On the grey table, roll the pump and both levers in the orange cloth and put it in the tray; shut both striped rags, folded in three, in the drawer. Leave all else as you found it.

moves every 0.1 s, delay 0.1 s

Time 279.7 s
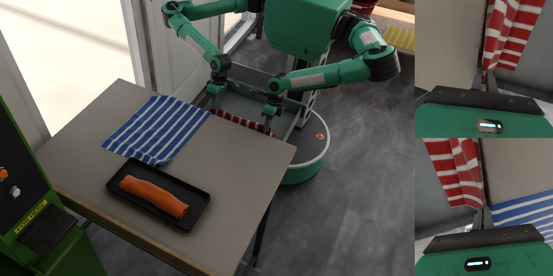C548 R507781547488597479453476415003e459715635 L563781517488597479547524585010e642679497

hold
R500494499496500502500 L500494500496500502500
R499488499493500504500 L500488500493500504500
R500485499490500506500 L500485500490500506500
R500486499488500507500 L500486500488500507500
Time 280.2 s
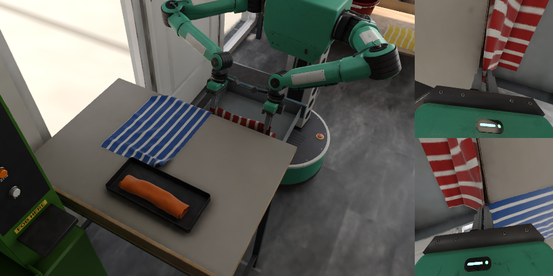C548 R506778547485595472454468417003e459715636 L563778517485595472546532583010e642677498

R500490499487500507500e498499508 L500490499487500507500
R500494500486500508500e498501508 L501494499486499508500
R501496500484500509500 L501497500485499509500e491509499
R502496500484500509500 L501497501484500509500e492519495
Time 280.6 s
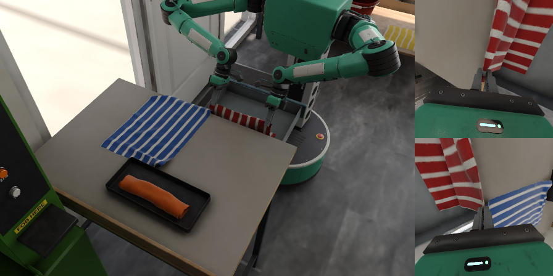C548 R506774546473583451460444427003e458715640 L563774516473583452540555573010e640676499

R501496500486500507500 L500496501486500508500
R501498500490500505500 L500497500489500506500
R501498501494500503500 L500499500494500503500
hold
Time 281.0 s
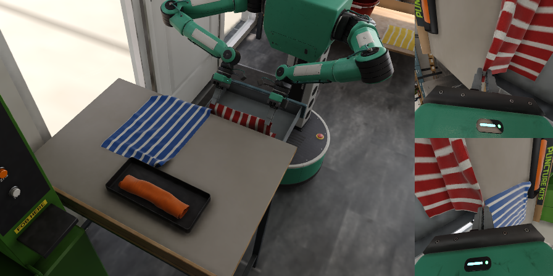C548 R506773546467572439465431437003e457718643 L562773516466572439535570563010e637681498

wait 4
L501499501
hold
hold
R503492505504500498500 L504492505504500498500
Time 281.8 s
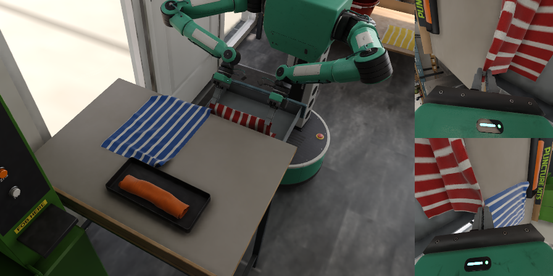C548 R506773546467572439465431437003e457718643 L563773516466572439535570563010e637681498

R506485510508500496500 L506484510508500495500
R509477515512500494500 L509477514512500493500
R510474518514500493500 L510474517514500492500
R511473519514500492500 L511473519515500492500
